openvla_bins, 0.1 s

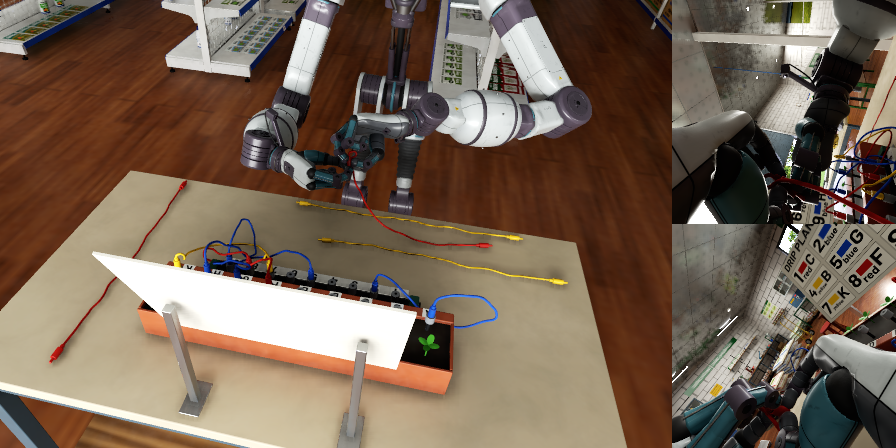R 37 -125 1092, 100 -1 7, 6 66 -75, 0, tips 21 45 134, 27 70 137, 9 56 78. L 30 -134 1072, -41 85 -34, 81 51 30, 0, tips 21 -47 132, 27 -72 135, 9 -56 79. Base. Camera 861, 4 -75 -66

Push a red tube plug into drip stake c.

128 128 128 128 128 128 1 128 128 128 128 128 128 128 128 128 128 128 128 128 128 128 0 128 128 128 128 128 128 128 128 128 128 128 128
